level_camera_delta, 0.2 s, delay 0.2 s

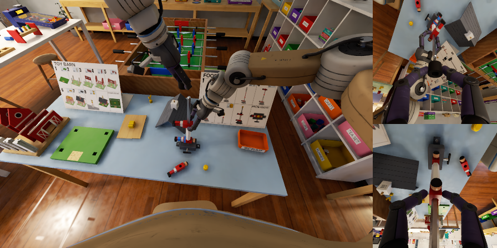R 16 473 365, -43 90 4, -10 0 -100, 29, tips 0 -23 146, 0 22 146. L -12 248 352, 35 91 24, -57 0 82, 23, tips 0 20 145, 0 -19 146. Base. Head -3 52. Camera 678, 0 79 61, 100 0 0

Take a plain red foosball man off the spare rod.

R495501500500500500477t500508501i500491500 L453565476499498500485t500478490i500530485 B500500500
